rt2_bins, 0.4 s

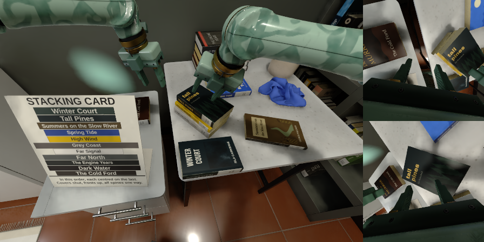R 585 -7 884, 27 27 -92, -11 -95 -31, 54. L 611 162 884, 7 -21 -97, -19 -96 20, 55. Base. Head 9 52. Camera 225 11 1189, 61 9 -78, 15 -99 0

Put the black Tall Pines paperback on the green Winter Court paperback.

0 122 116 125 126 136 112 161 132 110 127 127 132 112 93 128 128 128 128 128
